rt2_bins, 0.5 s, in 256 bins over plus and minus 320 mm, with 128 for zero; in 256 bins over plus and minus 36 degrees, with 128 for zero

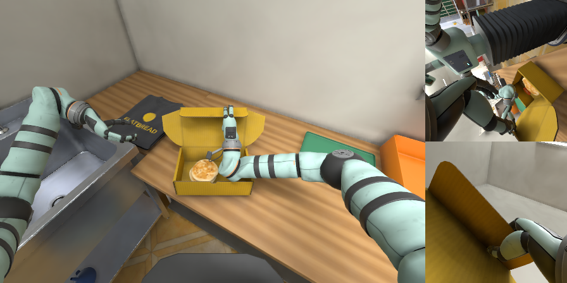R 589 -49 1045, 100 0 -8, 8 -1 100, 4, tips 13 34 104, 18 50 107, 3 50 106. L 476 253 1065, 44 -76 -47, 87 50 0, 58, tips 13 -4 104, 18 -75 105, 4 -74 105. Base. Head 0 45. Camera 107 2 1432, 66 0 -75, 0 -100 0

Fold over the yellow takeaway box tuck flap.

0 128 128 128 128 128 128 116 128 119 129 128 139 127 128 138 127 128 128 128 128 128 128 73 128 128 128 128 128 128 128 128 128 128 128 128 128 128
